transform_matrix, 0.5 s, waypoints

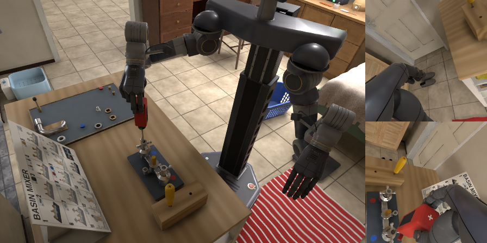R 516 -175 1146, 0 0 -100, 82 57 0, 35, tips 16 20 124, 25 71 125, 7 71 125, -10 43 56, -22 42 51. L 347 351 1016, 0 0 -100, -100 0 0, 96, tips 15 12 123, 21 -106 124, 4 -106 125, -13 -107 122, -28 -104 102. Base. Camera 937 320 1693, -58 -43 -70, -62 78 4
right matrix: -0.574 0.819 0.003 0.516 0.819 0.574 -0.001 -0.175 -0.002 0.002 -1.000 1.146; gripper: 0.035; thumb: 0.016 0.020 0.124; index: 0.025 0.071 0.125; middle: 0.007 0.071 0.125; ring: -0.010 0.043 0.056; little: -0.022 0.042 0.051
left matrix: 0.001 -1.000 0.003 0.347 -1.000 -0.001 -0.001 0.351 0.001 -0.003 -1.000 1.016; gripper: 0.096; thumb: 0.015 0.012 0.123; index: 0.021 -0.106 0.124; middle: 0.004 -0.106 0.125; ring: -0.013 -0.107 0.122; little: -0.028 -0.104 0.102
base: 0.000 0.000 0.000

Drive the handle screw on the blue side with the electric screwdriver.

right matrix: -0.573 0.819 0.001 0.515 0.819 0.573 -0.001 -0.176 -0.001 0.000 -1.000 1.144; gripper: 0.021; thumb: 0.021 0.062 0.108; index: 0.022 0.049 0.118; middle: 0.005 0.051 0.117; little: -0.021 0.042 0.051
left matrix: 0.001 -1.000 0.004 0.347 -1.000 -0.001 0.000 0.351 0.000 -0.004 -1.000 1.016
